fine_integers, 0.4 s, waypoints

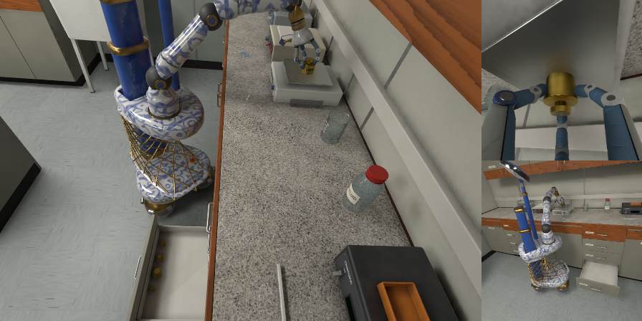R 481 504 861, 48 17 -86, 11 96 26, 45, tips 0 -33 146, 25 17 146, -24 15 146. Camera 987 -502 1402, -42 51 -75, 71 70 8
48067,50449,86079,2340,26310,3061,4489,0,-3276,14564,2520,1651,14621,-2441,1460,14632

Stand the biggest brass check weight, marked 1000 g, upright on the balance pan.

48028,50453,86541,2334,26311,3039,3009,0,-641,13452,-900,-446,12351,894,-283,12425
